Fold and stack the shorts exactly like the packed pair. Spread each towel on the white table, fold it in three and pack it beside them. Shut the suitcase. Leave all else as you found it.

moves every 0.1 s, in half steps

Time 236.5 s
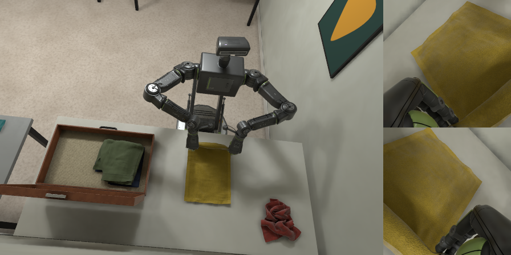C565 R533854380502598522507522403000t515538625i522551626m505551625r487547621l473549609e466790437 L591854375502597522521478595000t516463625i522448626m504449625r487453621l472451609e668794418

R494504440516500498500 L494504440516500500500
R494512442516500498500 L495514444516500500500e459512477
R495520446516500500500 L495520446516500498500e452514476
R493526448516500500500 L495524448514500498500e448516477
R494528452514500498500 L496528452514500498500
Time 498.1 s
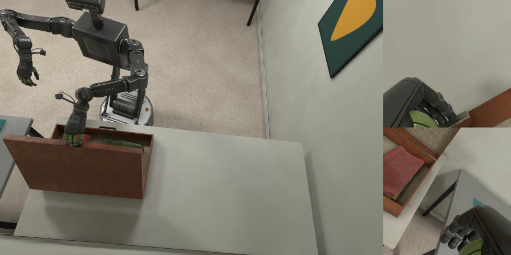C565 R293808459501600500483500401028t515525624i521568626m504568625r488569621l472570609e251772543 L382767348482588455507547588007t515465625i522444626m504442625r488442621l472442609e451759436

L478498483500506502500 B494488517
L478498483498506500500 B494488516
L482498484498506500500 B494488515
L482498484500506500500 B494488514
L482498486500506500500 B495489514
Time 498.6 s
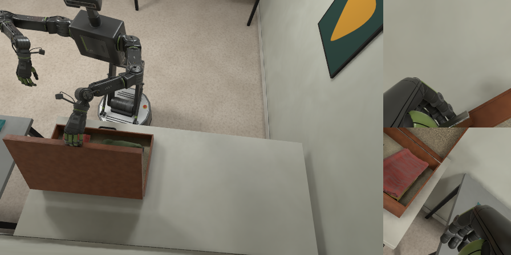C565 R293808459501600500489500401028t515525624i521568626m504568625r488569621l472570609e246772540 L382767348482587455507547588007t515465625i522444626m504442625r488442621l472442609e444760444

L482498488 B495490514
L482498486498504500500t502478492l500501500 B495490513
L486498488500506500500 B495491512
L487498490 B496491511
L488498489498504500500 B496492510
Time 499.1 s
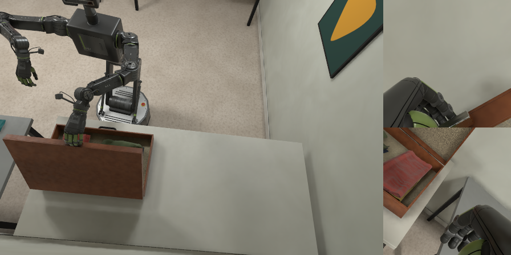C565 R292808458501600500494500400028t515525624i521568626m504568625r488569621l472570609e242773538 L382767348483588455506547588007t515465625i522444626m504442625r488442621l472442610e438760449

L489498491498504502500 B496493509
L489498493500504502500 B497493509
L491498493 B497494508
L491498493500502500500 B497495507
L493498495 B498495506
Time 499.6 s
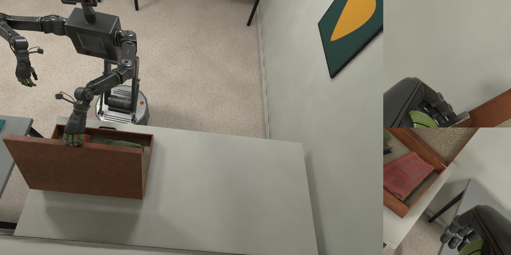C565 R292808458501600500497500400028t515525624i521568626m504568625r488569621l472570609e239773536 L382767348482587455506547588007t515465625i522443626m504442625r488442621l472441610e432761453

L496498497498502500500 B498495506
L496498497m500503500r499501500l500502499 B498496505
L496498499500502500500 B499497503
B499498502
L498498500t503478491m500503498r500502499 B499499502
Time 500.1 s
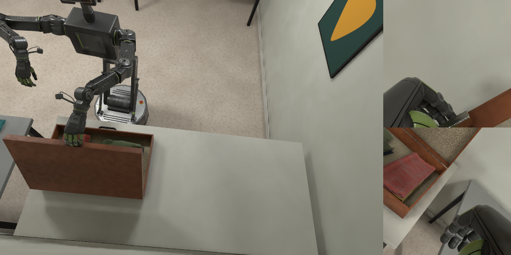C565 R292808458501600500498500400028t515525624i521568626m504568625r488569621l472570609e237773535 L382767348482587455506547588007t515465625i522443626m504442626r487442621l472442609e429761455

hold
hold
L503498504
L504502514498500500500
L505506524494500501500
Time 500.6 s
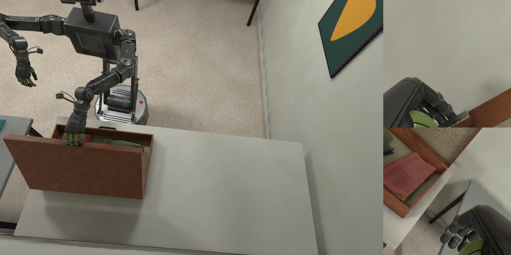C565 R292808458501600500498500400028t515525624i521568626m504568625r488569621l472570609e237773535 L382768350482587454507548587007t515465624i522443626m504442625r487442621l472442609e431761455

L506510531494500501500
L507512535494500501500
L507514535494500501500
L507516537492500501500
L505518540492500501500
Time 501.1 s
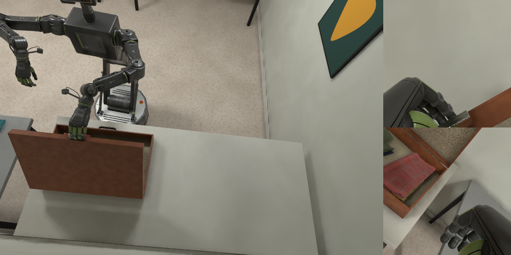C565 R292808458501600500498500400028t515525624i521568626m504568625r488569621l472570609e237773535 L383772359481583448507554584007t516465624i522443626m504442625r487442621l472442609e445765457

L508520541492500501500
L508522543492500501500
L508526543492500499500e538514513
L508528545492500499500e536514513
L508530545492500501500e536520513
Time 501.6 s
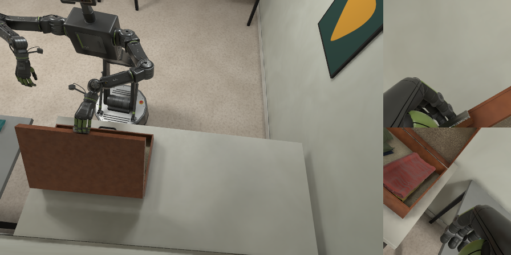C565 R292808458501600500498500400028t515525624i521568626m504568625r488569621l472570609e237773535 L384779370481578441507561579007t516465624i522443626m504442625r487442621l472442609e457769461

L508532545490500501500
L508534547490500499500
L508538547490500499500
L508540545488500502500
L510542545488500502500
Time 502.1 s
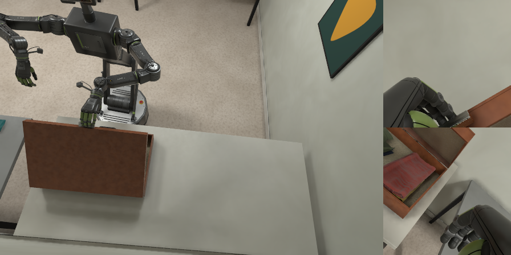C565 R292808458501600500498500400028t515525624i521568626m504568625r488569621l472570609e237772535 L385789383480571432507570571007t516465624i522444626m504442625r487442621l472443609e466778464

L510544543490500499500
L508544541490500499500e515528510
Re500502498 L510548541488500502500e516530512
L510550541488500502500
L509550539490498499500
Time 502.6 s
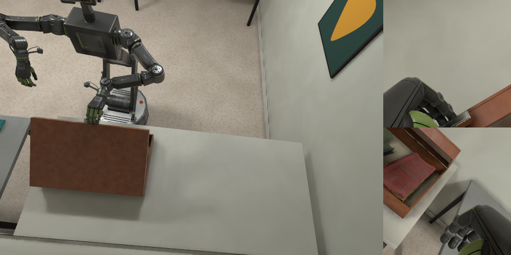C565 R292808458501600500498500400028t515525624i521568626m504568625r488569621l472570609e237773535 L386802394479562425507578563007t516465625i522444626m504443625r487442621l472443609e472787468

L509550535490498499500
L508552533488500500500
L508554531488500500500
L508554529490498499500t501478491e501530506
L508552527490498499500
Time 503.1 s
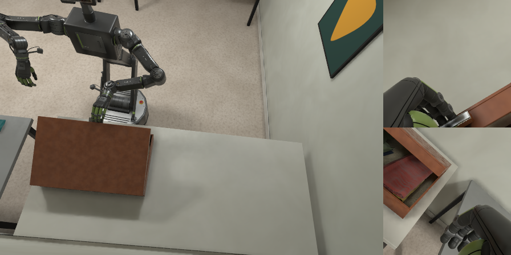C565 R292808458501600500498500400028t515525624i521568626m504568625r488569621l472570609e237773535 L386816403478554418506584554007t516465625i522444626m504443625r487443621l472443609e473797471

L507552525490500499500
L509554523490500499500
L509550519490498499500
L508550517490498499500
L508548515490498499500e492526503
